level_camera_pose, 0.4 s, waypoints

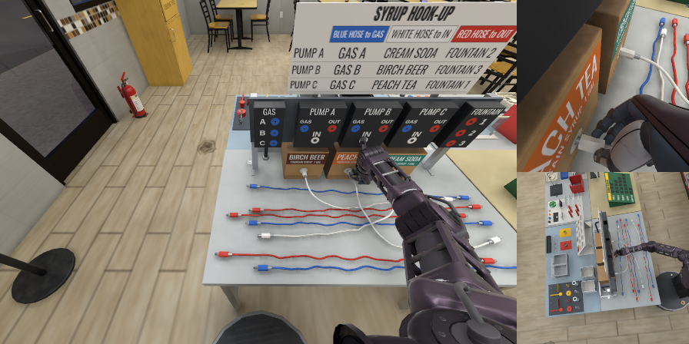R 372 597 517, -34 82 47, 91 42 -6, 7, tips 6 32 103, 20 51 105, 2 52 105, -8 36 47, -18 35 43. Base. Head -9 49. Camera 661, 0 75 66, 100 0 0
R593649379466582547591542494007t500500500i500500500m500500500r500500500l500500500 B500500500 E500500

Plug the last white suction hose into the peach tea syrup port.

R592650380464582545591542496000t511533480i497481492m502480490r500499500 B500500501
